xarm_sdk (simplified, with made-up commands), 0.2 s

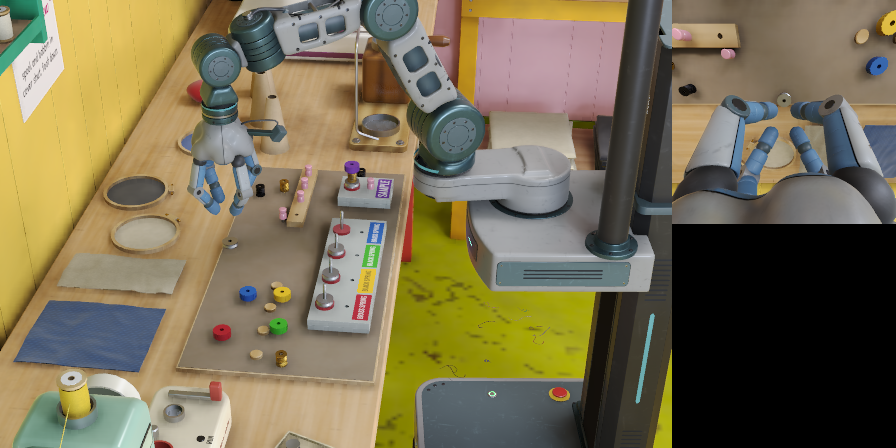R 605 153 102, 0 0 -100, 78 63 0, 30, tips 0 -24 157, 25 0 157, 0 24 157, -24 0 157. Base. Camera 366 1797 1096, 3 -84 -54, -100 -2 -1
arm.set_servo_cartesian([605.0, 153.3, 101.7, -180.0, -0.2, 129.1])
arm.set_gripper_position(158)
arm.move_thumb(0.0, -24.4, 157.5)
arm.move_index(25.0, 0.0, 157.2)
arm.move_middle(0.0, 24.5, 157.2)
arm.move_ring(-24.4, 0.0, 157.3)
base.move(0.0, 0.0, 0.0)

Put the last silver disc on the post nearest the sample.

arm.set_servo_cartesian([605.0, 153.4, 88.6, -180.0, -0.1, 129.1])
arm.set_gripper_position(159)
arm.move_thumb(0.0, -24.5, 157.4)
arm.move_index(24.3, 0.0, 157.0)
arm.move_middle(0.0, 25.2, 157.0)
arm.move_ring(-24.9, 0.0, 157.1)
base.move(0.1, 0.0, 0.0)
